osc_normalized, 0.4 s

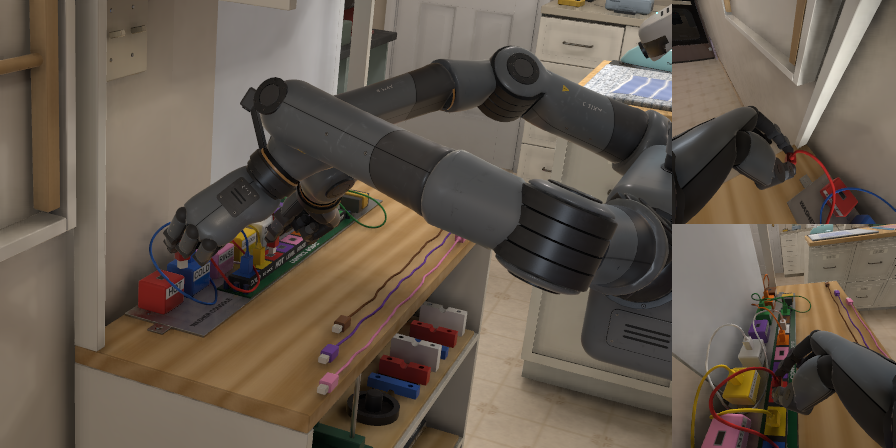R 601 97 62, 64 1 -76, -18 -97 -17, 4, tips 16 31 123, 24 57 125, 6 45 63, -14 43 56. L 573 397 147, 56 -29 -77, -21 -96 21, 3, tips 16 -32 123, 24 -58 125, 6 -45 63, -14 -43 57. Base. Camera -56 1365 607, 38 -86 -34, -90 -43 8

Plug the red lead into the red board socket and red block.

[0.015, -0.004, -0.046, 0.000, 0.001, -0.008, 1.00, -0.010, -0.003, 0.002, 0.000, 0.000, 0.000, 0.000, 0.000, 0.000, 0.000, 0.000, 0.000, 0.000, 0.000, 0.000, 0.000, 0.000, 0.000, 1.00, 0.000, 0.000, 0.000, 0.000, 0.000, 0.000, 0.000, 0.000, 0.000, 0.000, 0.000, 0.000, 0.000, 0.000, 0.000]
